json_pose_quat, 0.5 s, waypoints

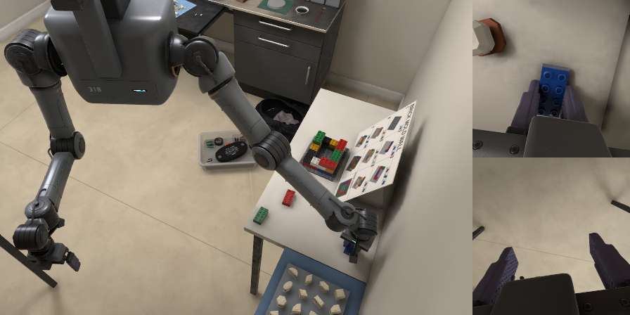R 469 -206 77, 0 0 -100, 0 -100 0, 94. L 330 756 22, -12 7 -99, 51 86 0, 30. Base. Camera 877 394 1193, -62 -4 -79, -5 100 -1
{"right": {"position": [0.469, -0.206, 0.077], "rotation": [0.000, 1.000, 0.000, 0.000], "gripper": 0.094}, "left": {"position": [0.330, 0.756, 0.022], "rotation": [0.070, -0.263, -0.962, -0.018], "gripper": 0.030}, "base": [0.000, 0.000, 0.000]}

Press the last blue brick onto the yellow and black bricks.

{"right": {"position": [0.469, -0.206, 0.078]}, "left": {"position": [0.326, 0.750, 0.057], "rotation": [0.074, -0.264, -0.962, -0.019], "gripper": 0.000}}
